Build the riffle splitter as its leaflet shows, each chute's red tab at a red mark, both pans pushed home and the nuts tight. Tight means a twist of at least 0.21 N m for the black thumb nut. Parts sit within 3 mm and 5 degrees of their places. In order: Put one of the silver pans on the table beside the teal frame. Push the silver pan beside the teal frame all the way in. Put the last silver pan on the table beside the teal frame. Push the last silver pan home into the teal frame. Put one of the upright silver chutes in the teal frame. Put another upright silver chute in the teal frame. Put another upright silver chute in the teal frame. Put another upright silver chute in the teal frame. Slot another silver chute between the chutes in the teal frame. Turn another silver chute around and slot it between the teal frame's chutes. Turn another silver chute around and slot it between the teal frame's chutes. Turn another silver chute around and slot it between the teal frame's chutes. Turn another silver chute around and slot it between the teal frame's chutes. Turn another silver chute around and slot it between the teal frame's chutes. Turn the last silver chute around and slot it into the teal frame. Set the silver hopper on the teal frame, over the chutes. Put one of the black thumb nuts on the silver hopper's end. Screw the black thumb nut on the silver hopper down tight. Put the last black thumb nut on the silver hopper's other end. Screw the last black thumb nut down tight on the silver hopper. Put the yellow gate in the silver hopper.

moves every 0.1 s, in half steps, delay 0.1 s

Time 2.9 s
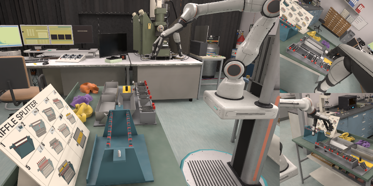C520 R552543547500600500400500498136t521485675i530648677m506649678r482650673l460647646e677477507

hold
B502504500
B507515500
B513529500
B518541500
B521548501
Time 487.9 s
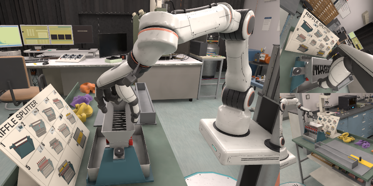C520 R487567386509596526413495549060t522513677i522626678m509562605r486557594l469555584e591499425

R499494613498516501500t500509492i500488492
R497496614498516501500t500509485i500488485
R496496615498514501500i502488481
R496498612498514504500t500503491i502490487
R499498613498514504500t502507492i502491494
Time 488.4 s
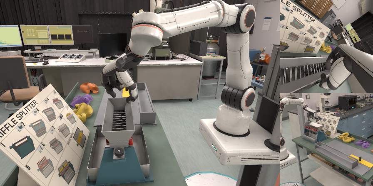C520 R486566416512597521421497561033t522528663i523602662m509562605r486557594l469555584e598493438

R500498614499514503500t502511494i500498499
R497498614499514503500t500499500i500499500
R498498611499514503500t499500501i500496499m500500499r500500498l501501499
R496498612499514503500t500497498i500498500m500500501r499500500l501500500
R497498614499514503500t501502497i500499500m500500501r500500501
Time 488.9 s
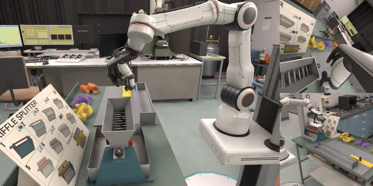C520 R486567446512598516429497571024t523533657i524595656m509562605r486557593l470555584e604491446

R498498611499514503500t501503498r500500501l500500501
R498496611499516503500t500505499i500497499m500500499
R496498612499514503500t501509498i502492497m500500496r500501496l500501497
R498498611500514504500t500501500i500499500m499500500r500500499l501500500
R497498614500514504500t500504500i500498500m500500499r500500499l501500499
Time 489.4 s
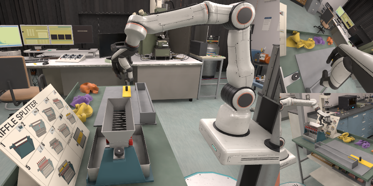C520 R485567476513599511440499580015t524540654i525590655m509562604r486557593l470556584e604491450

R496498612500514504500t500498501i499504502m500500502r500500502l500500502
R496498612500514504500t500499501m500500502l500500501
R498498611500514504500
R499498613500514504500
R497498609500514504500
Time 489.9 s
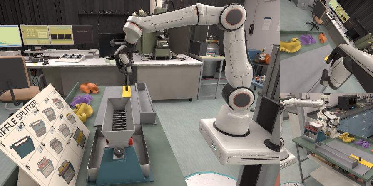C520 R484567507511599507451499587016t524540655i524593657m509562606r486557594l470556585e599492456

R496498612500514504500
R498498611500514504500
R497498609500514504500
R497498609500514504500
R498500611500514504500
